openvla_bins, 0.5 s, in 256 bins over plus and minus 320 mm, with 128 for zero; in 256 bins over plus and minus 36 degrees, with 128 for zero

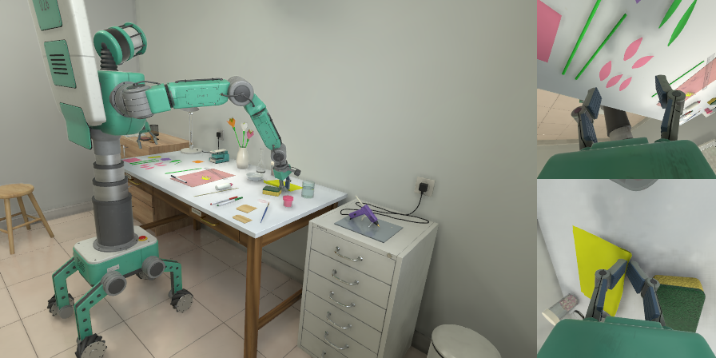R 88 47 1571, 20 77 61, -64 57 -51, 3. L -719 -202 1902, 26 96 8, 95 -27 17, 81. Base. Camera 1170, 5 -95 -30

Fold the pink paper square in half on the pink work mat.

128 127 128 128 128 128 46 99 127 145 90 70 113 189 128 128 128
